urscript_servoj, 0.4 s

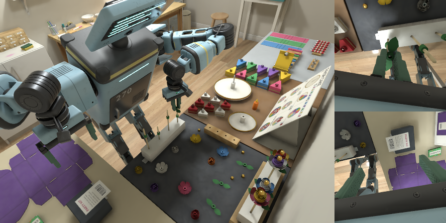R joints 26 111 27 123 -56 101 -139, 321 -381 364, 0 0 -100, 0 -100 0, 110. L joints 125 30 -98 137 -85 82 -96, 301 94 167, 0 0 -100, -36 -93 0, 15. Torso joints 430. Base. Camera 772 -450 819, -51 52 -68, 76 65 -7
servoj([0.4529, 1.9354, 0.4773, 2.1416, -0.9796, 1.7629, -2.4277]) # right
rq_move(0) # right
servoj([2.1818, 0.5311, -1.7078, 2.3910, -1.4846, 1.4263, -1.6690]) # left
rq_move(219) # left
set_torso([0.430])
set_base([0.000, 0.000, 0.0000])

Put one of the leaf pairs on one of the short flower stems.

servoj([0.4480, 1.9354, 0.4751, 2.1436, -0.9822, 1.7589, -2.4273]) # right
servoj([2.1714, 0.5518, -1.7448, 2.4070, -1.5198, 1.4071, -1.6732]) # left
rq_move(224) # left
set_torso([0.431])
set_base([0.000, 0.000, 0.0001])
